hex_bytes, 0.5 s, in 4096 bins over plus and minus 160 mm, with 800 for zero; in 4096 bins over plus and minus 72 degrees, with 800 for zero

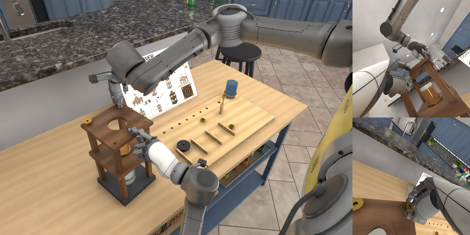R -181 514 675, -1 100 -2, -37 1 93, 16, tips 16 34 134, 26 67 135, 7 66 135, -11 46 60. L -106 585 524, -75 49 44, 43 87 -24, 0, tips 27 -85 102, 31 -118 131, 5 -44 70, -11 -40 63. Base. Camera 836, 2 65 76, 100 -2 0

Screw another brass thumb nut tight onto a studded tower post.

8058028057FE802657C517F67A780E8048548098008538068008008007F8800800800800800FFF800800800800800800800800800800800800800800800
